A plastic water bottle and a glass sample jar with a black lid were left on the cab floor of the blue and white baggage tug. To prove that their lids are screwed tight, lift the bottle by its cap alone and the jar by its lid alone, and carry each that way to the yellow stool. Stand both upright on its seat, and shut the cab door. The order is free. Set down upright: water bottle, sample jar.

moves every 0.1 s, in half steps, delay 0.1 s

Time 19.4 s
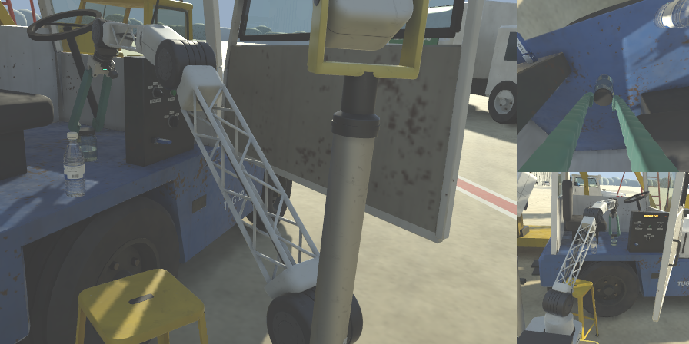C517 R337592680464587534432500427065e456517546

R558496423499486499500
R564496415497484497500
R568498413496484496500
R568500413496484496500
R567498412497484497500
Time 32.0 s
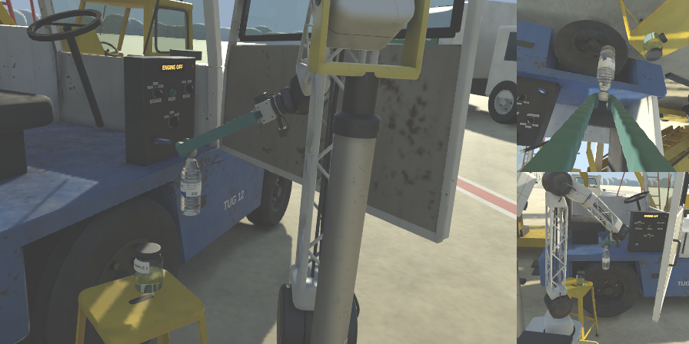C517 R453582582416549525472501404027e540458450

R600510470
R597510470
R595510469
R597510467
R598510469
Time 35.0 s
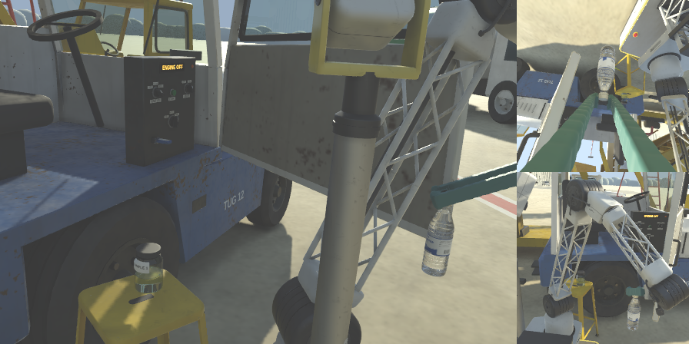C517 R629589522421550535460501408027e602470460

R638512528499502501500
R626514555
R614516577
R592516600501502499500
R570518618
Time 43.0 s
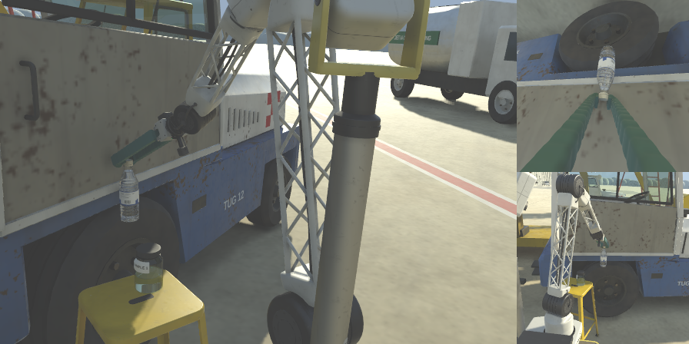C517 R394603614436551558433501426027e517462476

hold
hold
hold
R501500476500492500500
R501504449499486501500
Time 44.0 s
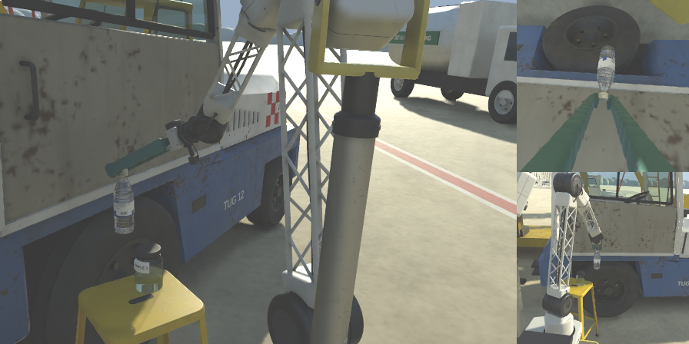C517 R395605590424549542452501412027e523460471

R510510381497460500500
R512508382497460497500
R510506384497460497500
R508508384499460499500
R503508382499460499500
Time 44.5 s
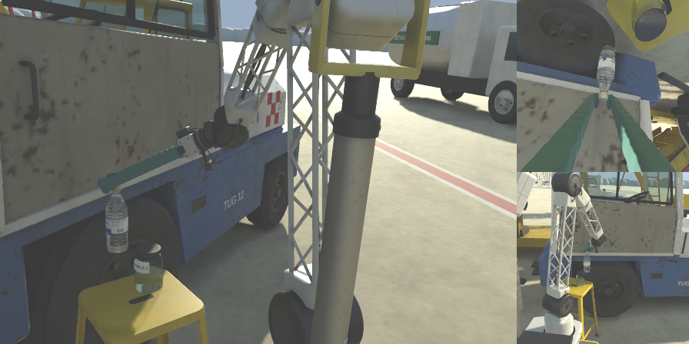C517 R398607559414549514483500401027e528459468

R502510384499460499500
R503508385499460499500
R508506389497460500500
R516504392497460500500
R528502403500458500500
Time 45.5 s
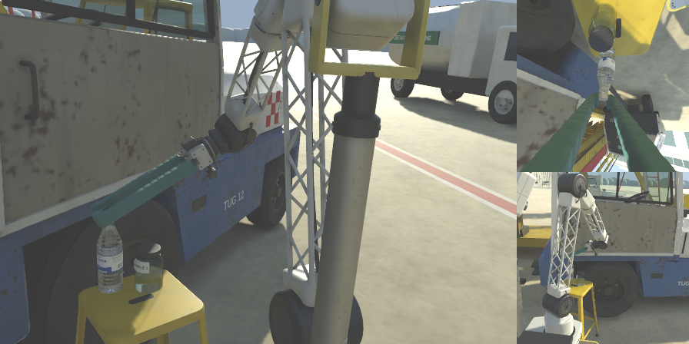C517 R408613510422549460545500411027e525461476

R510534493499492499500
R507526496
R504520498
R501516499
hold
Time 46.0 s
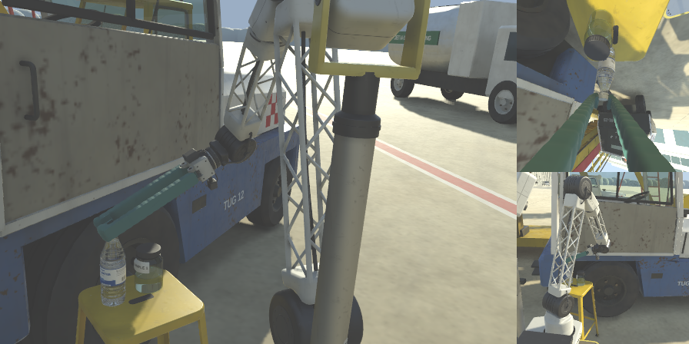C517 R411620509424549456550499413027e521464487

R500502500501500499500
hold
hold
R500502500500500500526
hold
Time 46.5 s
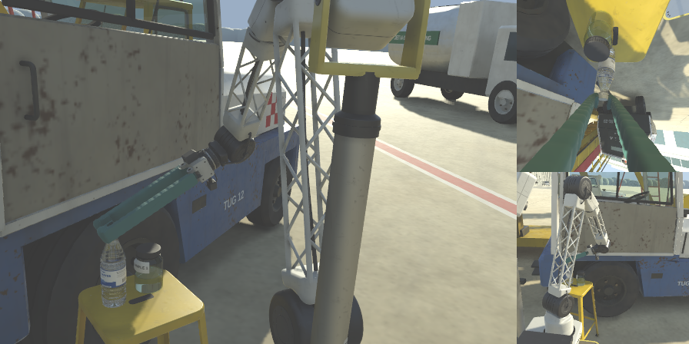C517 R410621509425550456550499413027e521464487

hold
hold
hold
hold
hold
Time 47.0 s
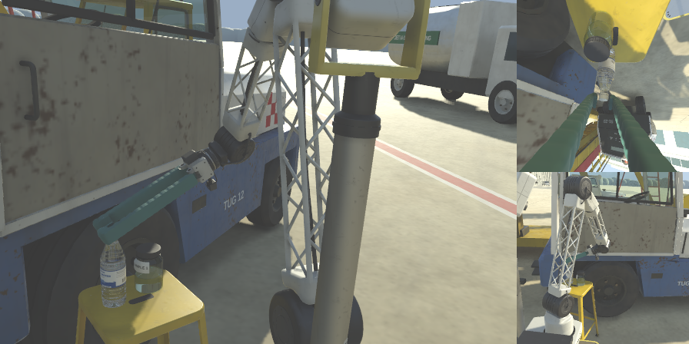C517 R410621509425550456550499413043e520464487

hold
R500496500
R500482500
R500466500
R501448499
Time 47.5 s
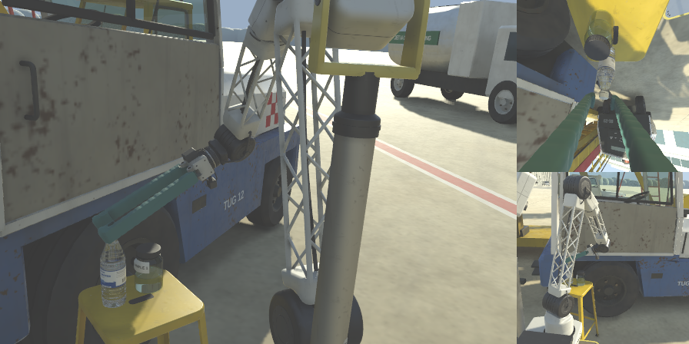C517 R410619509425550456550499413054e521463486

R504434498
R508422497
R511416494
R512418493
R515430492
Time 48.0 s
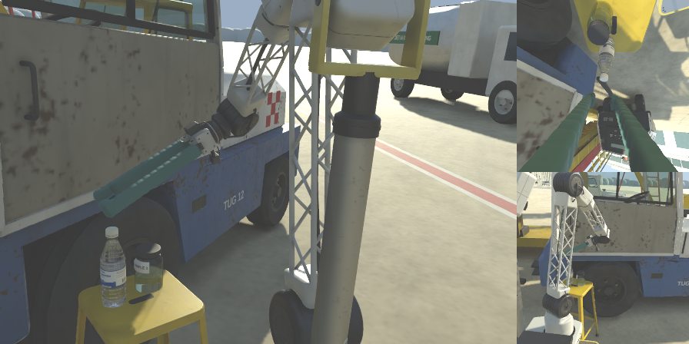C517 R412600508425550457550499413054e529460469

R514444494
R511460497
R504478498
hold
hold
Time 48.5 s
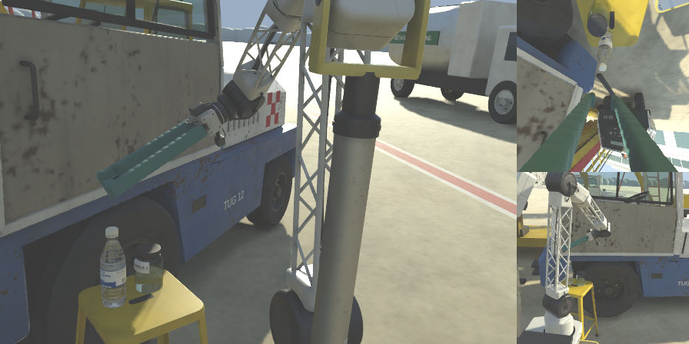C517 R415589507425550457550499413054e534458458

hold
hold
hold
hold
hold
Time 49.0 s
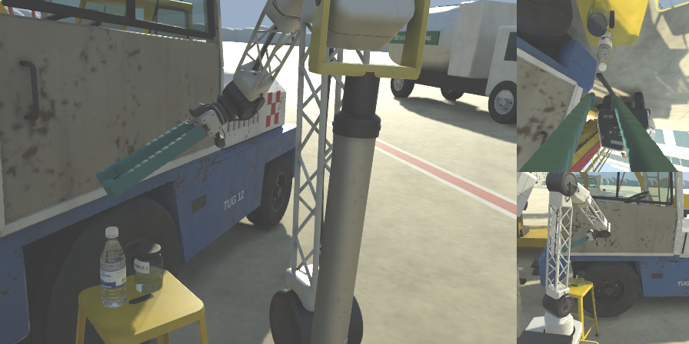C517 R415589507425550456550499413054e534458458

hold
hold
hold
hold
hold
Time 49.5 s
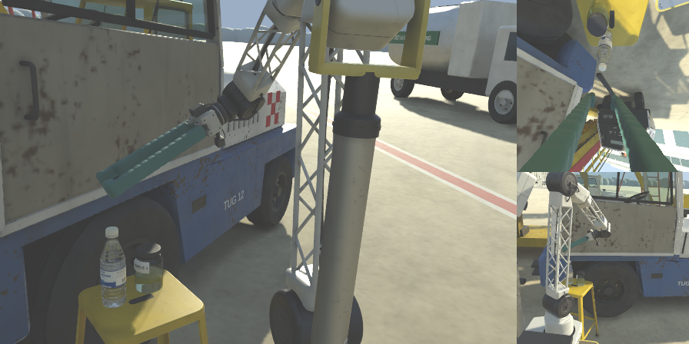C517 R415589507425550456550499413054e534458458

done
